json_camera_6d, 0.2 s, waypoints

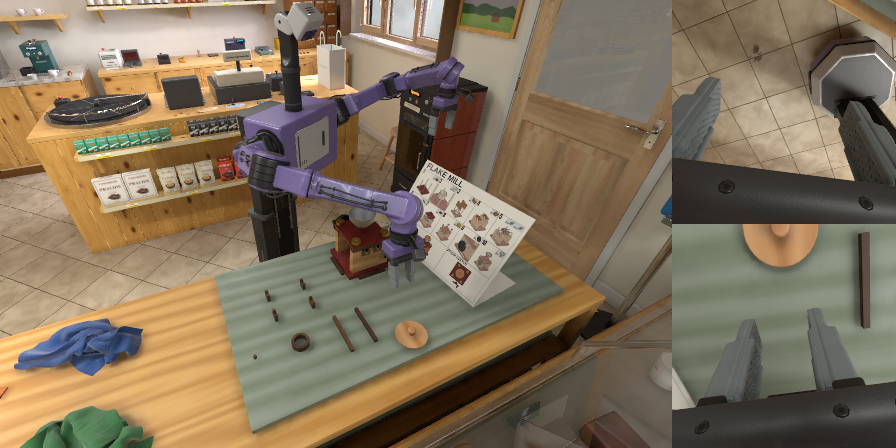R 175 146 911, 7 87 48, -91 25 -34, 37. L 407 -371 1336, 1 81 59, -77 38 -51, 94. Base. Camera 816, -1 -81 -59
{"right": {"position": [0.175, 0.146, 0.911], "rotation": [0.415, 0.413, -0.811, -0.907, 0.254, -0.335], "gripper": 0.037}, "left": {"position": [0.407, -0.371, 1.336], "rotation": [0.639, 0.450, -0.624, -0.769, 0.383, -0.512], "gripper": 0.094}, "base": [0.000, 0.000, 0.000]}

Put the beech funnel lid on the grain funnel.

{"right": {"position": [0.198, 0.206, 0.887], "rotation": [0.413, 0.371, -0.832, -0.907, 0.252, -0.337], "gripper": 0.037}, "left": {"position": [0.407, -0.371, 1.336], "rotation": [0.639, 0.451, -0.623, -0.769, 0.382, -0.512], "gripper": 0.094}, "base": [0.000, 0.000, 0.000]}
